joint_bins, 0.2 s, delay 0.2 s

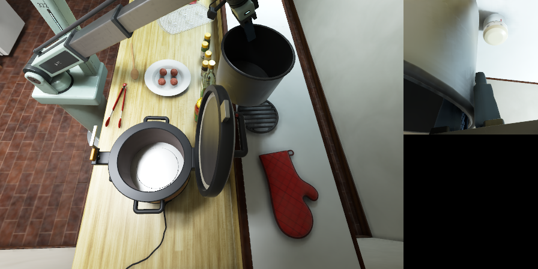R joints -81 123 264 264 2 -91 -24, 199 970 244, 5 52 -85, -96 -21 -18, 14. Camera 765 759 680, -39 8 -92, 2 100 8

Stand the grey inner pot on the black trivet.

131 124 134 134 130 132 125 1
